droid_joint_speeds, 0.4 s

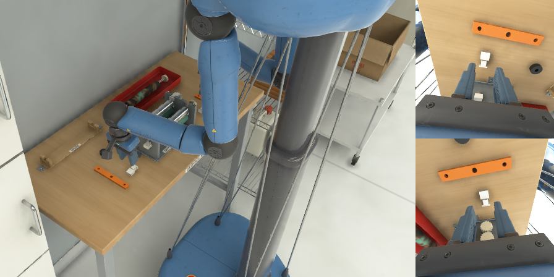R joints 14 -17 109 12 -95 -104, 321 -228 902, 0 22 -98, -100 -1 0, 34. L joints 13 -16 109 12 -95 -102, 328 226 902, 0 -21 -98, 100 0 0, 34. Torso joints 838. Base. Camera -388 1014 1992, 35 -64 -68, -83 -55 9

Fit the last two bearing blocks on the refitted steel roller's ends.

[0.01, 0.01, -0.04, 0.00, 0.03, -0.02, 0.64, 0.00, 0.00, -0.03, 0.00, 0.03, 0.00, 0.64, 0.000, 0.000, 0.000, 0.000]
